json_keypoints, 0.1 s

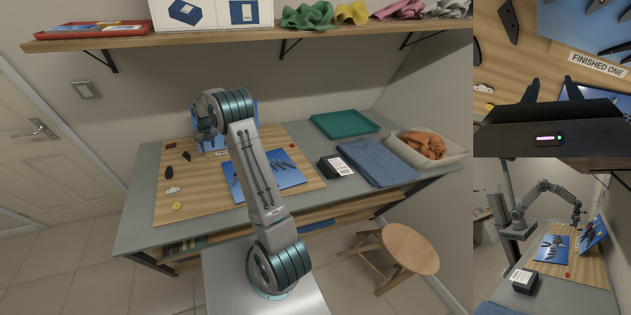R 643 124 952, -1 0 -100, 38 -93 0, 51. Base. Head -14 47. Camera 1 130 1543, 66 -17 -73, -25 -97 0
{"arm": {"points": [643.5, 123.9, 1072.2, 629.4, 156.7, 952.3, 656.3, 91.2, 952.1]}, "base": [0.0, 0.0, 0.000], "head": [-0.253, 0.821]}

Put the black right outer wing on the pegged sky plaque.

{"arm": {"points": [676.3, 178.6, 1056.0, 660.5, 210.6, 936.1, 690.7, 146.7, 935.9]}, "head": [-0.252, 0.822]}
